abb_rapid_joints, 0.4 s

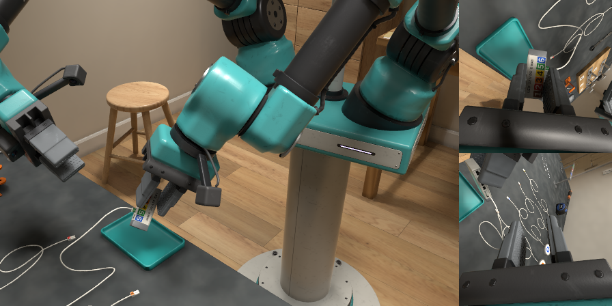R joints 4 48 70 56 68 -4, 735 -145 998, 14 93 -33, 37 27 89, 30. L joints -13 46 105 -153 -7 21, 669 -55 924, 36 -44 -82, 52 -63 57, 24. Camera 1086 300 1330, -75 -41 -52, -48 88 0
T_ROB_R: MoveAbsJ [3.9,48.3,70.3,56.2,67.8,-4.4], vmax, fine, tool0;
T_ROB_R: g_MoveTo 29.7;
T_ROB_L: MoveAbsJ [-12.5,46.4,105.0,-152.5,-6.7,21.5], vmax, fine, tool0;
T_ROB_L: g_MoveTo 24.2;

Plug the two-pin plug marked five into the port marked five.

T_ROB_L: MoveAbsJ [-16.3,47.2,111.3,-147.2,11.3,-3.7], vmax, fine, tool0;
T_ROB_L: g_MoveTo 0.0;
